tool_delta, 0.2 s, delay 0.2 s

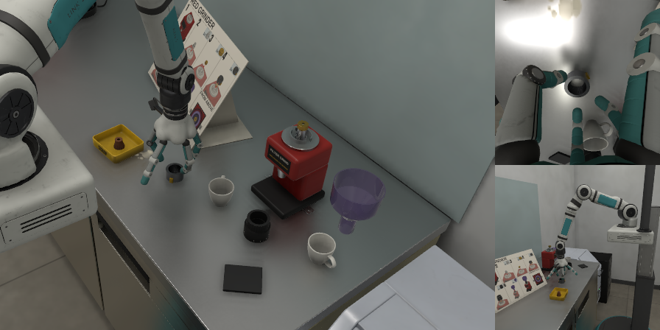R -102 918 1044, 0 100 0, 97 0 -25, 61, tips 0 -39 147, 111 -36 131, 22 31 147, -23 31 146, -113 -37 129. Base. Camera 975, 6 66 75, 100 -9 0

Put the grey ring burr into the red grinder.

R499500526500500500489t500507500i502499498m497496500r503496500l500500500 B500500500
